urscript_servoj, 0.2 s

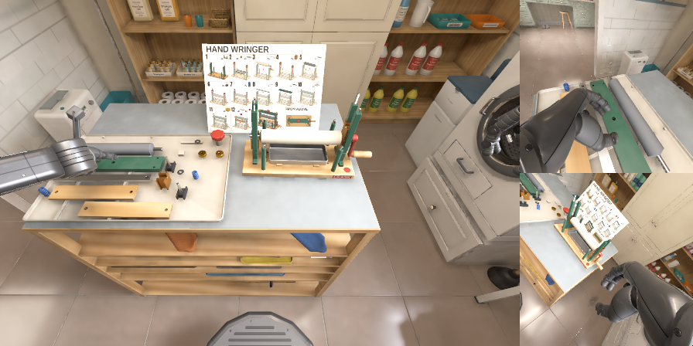R joints 75 101 -51 121 103 -72 4, 330 -400 1163, -1 0 -100, 94 34 -1, 33, tips 15 23 125, 23 71 126, 6 71 126, -10 40 66, -22 39 59. L joints 84 66 -109 96 31 -60 158, 550 462 932, 64 -16 -75, -10 -99 13, 42, tips 15 -18 125, 23 -76 125, 6 -75 125, -10 -40 66, -21 -39 60. Torso joints 351. Base. Head 0 50. Camera 72 0 1438, 64 0 -77, 0 -100 0
servoj([1.3057, 1.7653, -0.8854, 2.1191, 1.8012, -1.2552, 0.0738]) # right
rq_move(168) # right
set_thumb([0.015, 0.023, 0.125]) # right
set_index([0.023, 0.071, 0.126]) # right
set_middle([0.006, 0.071, 0.126]) # right
set_ring([-0.010, 0.040, 0.066]) # right
set_little([-0.022, 0.039, 0.059]) # right
servoj([1.4701, 1.1586, -1.9058, 1.6784, 0.5421, -1.0449, 2.7556]) # left
rq_move(142) # left
set_thumb([0.015, -0.018, 0.125]) # left
set_index([0.023, -0.076, 0.125]) # left
set_middle([0.006, -0.075, 0.125]) # left
set_ring([-0.010, -0.040, 0.066]) # left
set_little([-0.021, -0.039, 0.060]) # left
set_torso([0.351])
set_base([0.000, 0.000, 0.0000])
set_head([-0.0005, 0.8733])

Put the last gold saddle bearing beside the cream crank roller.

rq_move(169) # right
set_index([0.023, 0.070, 0.126]) # right
set_little([-0.021, 0.039, 0.059]) # right
set_base([-0.015, -0.053, 0.0009])
